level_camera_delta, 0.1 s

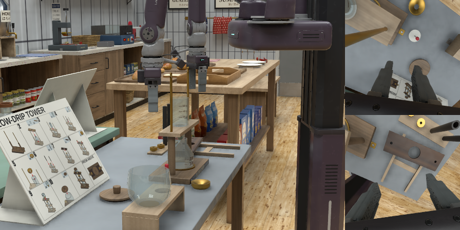R 92 271 2068, 0 100 0, -36 0 93, 84. L -61 275 1651, 0 100 0, 4 0 -100, 36. Base. Camera 527, 0 18 98, 100 1 0

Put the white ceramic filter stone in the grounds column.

R500500500500500500500 L514541471499498500500 B500500500
